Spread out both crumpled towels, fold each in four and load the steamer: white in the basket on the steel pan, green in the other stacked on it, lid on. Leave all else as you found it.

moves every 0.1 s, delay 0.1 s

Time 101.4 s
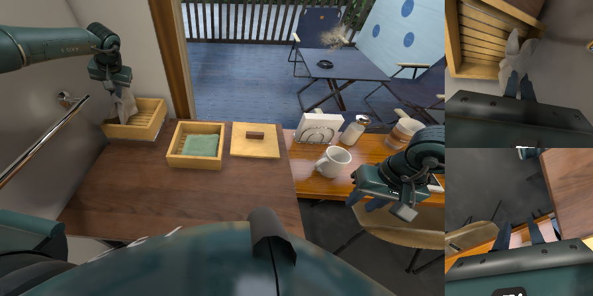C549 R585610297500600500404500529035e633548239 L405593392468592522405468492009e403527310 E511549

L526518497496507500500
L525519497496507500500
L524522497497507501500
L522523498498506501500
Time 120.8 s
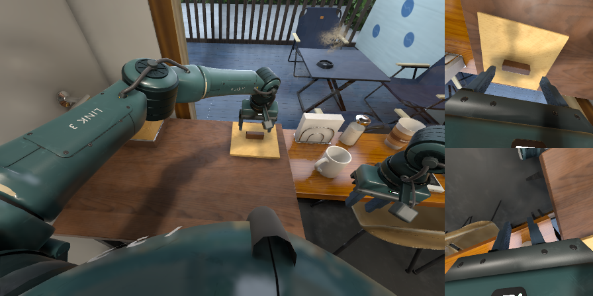C549 R585610297500600500404500529035e633548239 L530616374502598522400500509094e469543320 E511549

hold
hold
hold
L499505502
L499512504
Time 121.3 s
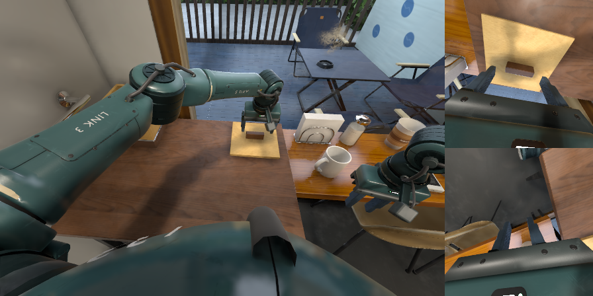C549 R585610297500600500404500529035e633548239 L531616374503597522400501509094e472544318 E511549

L499519505
L499522507500499501500
L499521506
L499516504
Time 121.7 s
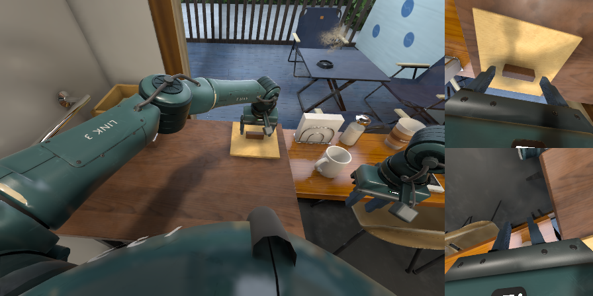C549 R585610297500600500404500529035e633548239 L531623376502598522400500509094e476549316 E511549

L499508503
hold
hold
L500500500500500500460
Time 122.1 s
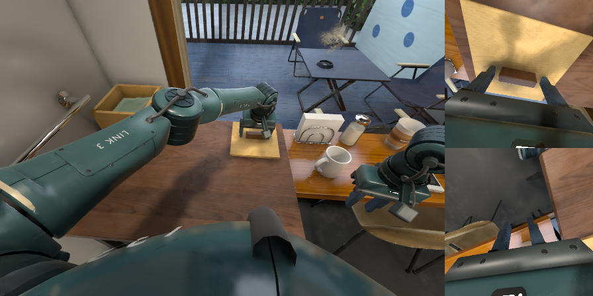C549 R585610297500600500404500529035e633548239 L530627377502598522400500509094e479553314 E511549

L500500500500500500460
L500500500500500500460
hold
hold
L500500500500500500460
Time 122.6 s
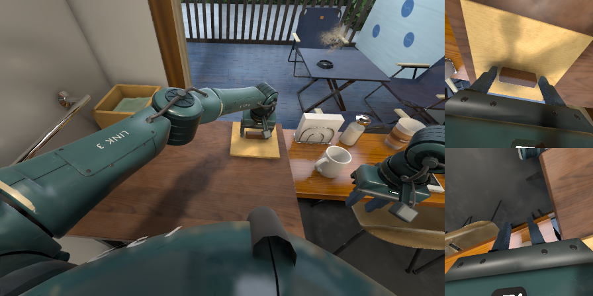C549 R585610297500600500404500529035e633548239 L530627377502598522400500509083e479553314 E511549

L500500500500500500460
L500500500500500500460
L500500500500500500490
L500500500500500500490
L500500500500500500490
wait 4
L496495500
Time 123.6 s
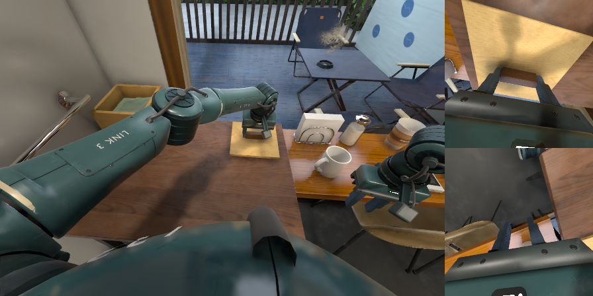C549 R585610297500600500404500529035e633548239 L530627377502598522400500509070e479553314 E511549

L491488501
L483476503
L477467503
L472462504
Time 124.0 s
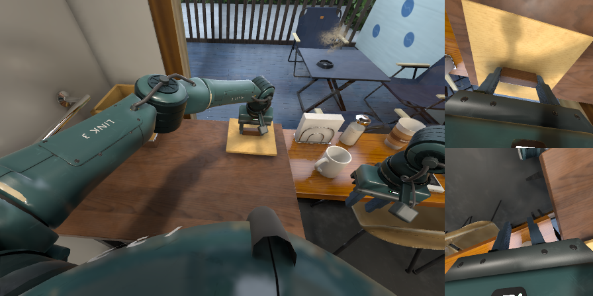C549 R585610297500600500404500529035e633548239 L524619378502597522400500509070e468545320 E511549

L469463504e462469511
L466465504500499500500e462470507
L464467504
L463468504
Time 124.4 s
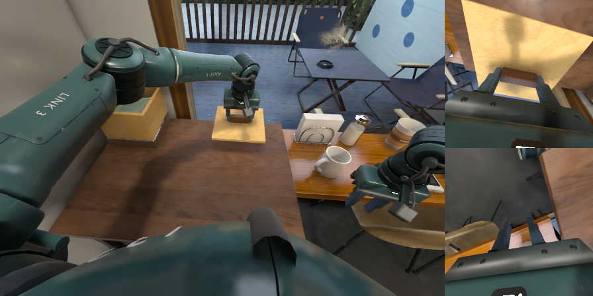C549 R585610297500600500404500529035e633548239 L511604380502597523400500508070e452533323 E511549

L463469505
L461470505
L461472505
L459474506
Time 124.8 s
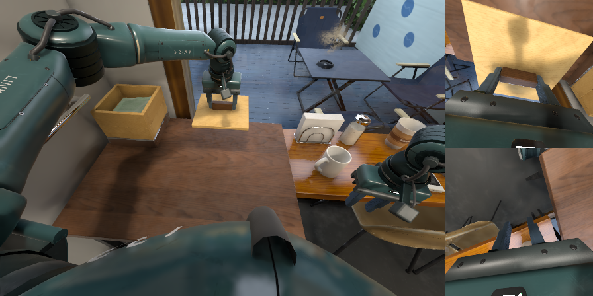C549 R585609297500600500404500529035e633548239 L497593381502597522400500508070e440528323 E511549

L458477506
L456480505
L456482505
L454487506
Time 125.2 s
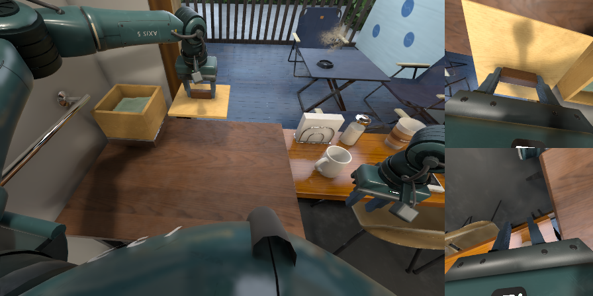C549 R585609297500600500404500529035e633548239 L477584383502597522400500508070e423523319 E511549

L453490507
L453493506e473498489
L453494506e475497488
L452495506
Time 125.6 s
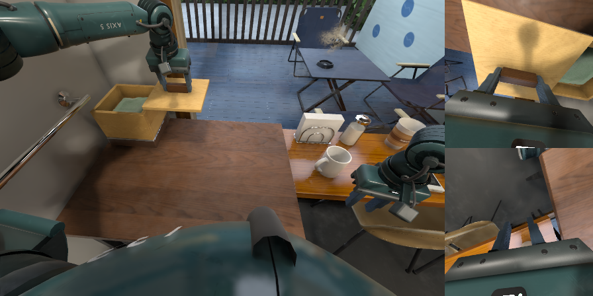C549 R585610297500600500404500529035e633548239 L457581386502597522400501508070e411522314 E511549

L452496507
L452497506500499501500
L452499506
L453501506
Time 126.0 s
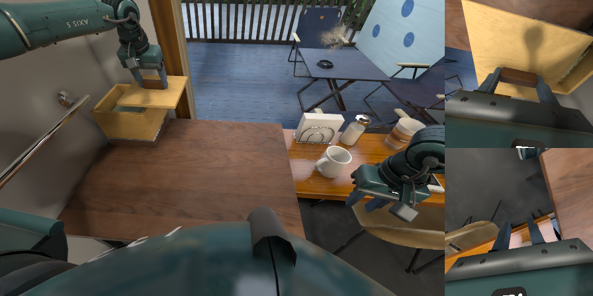C549 R585610297500600500404500529035e633548239 L439579388502597522400500507070e405523310 E511549

L453503506
L454505506
L458506506
L469506504
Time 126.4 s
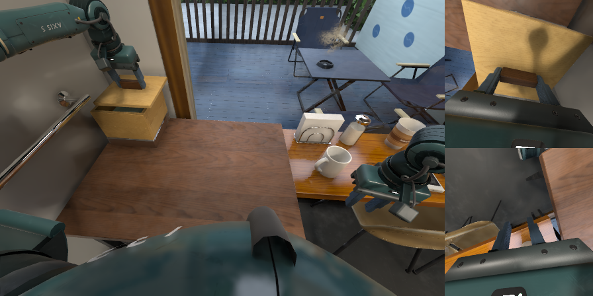C549 R585609297500600500404500529035e633548239 L418582391501597522400500507070e398526306 E511549

L480504502
L490501501
hold
hold
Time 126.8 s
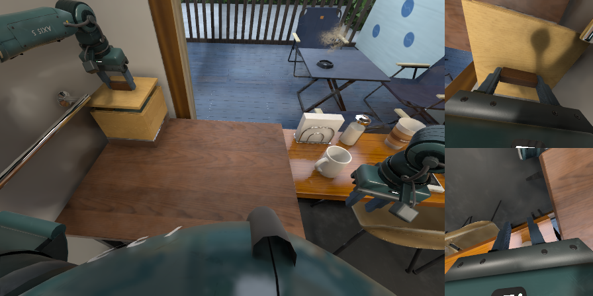C549 R585609297500600500404500529035e633548239 L412583391501597522400500507070e397528306 E511549

hold
L501500500501500500500
L503502500502500501500
L503503500502501501500
L503503500502501501500e498498498
L502504499502500501500e497498497
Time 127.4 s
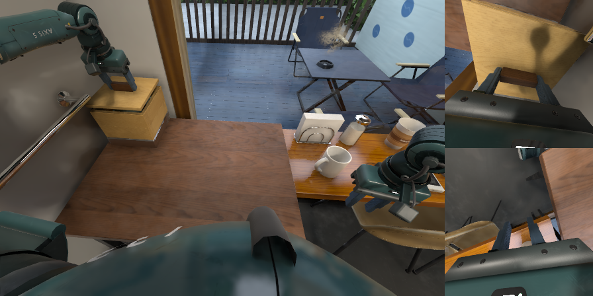C549 R585610297500600500404500529035e633548239 L413584391500597525400498508070e396528305 E511549

L502504499e498499498
L501504498
L502502498
L502502498499501499500
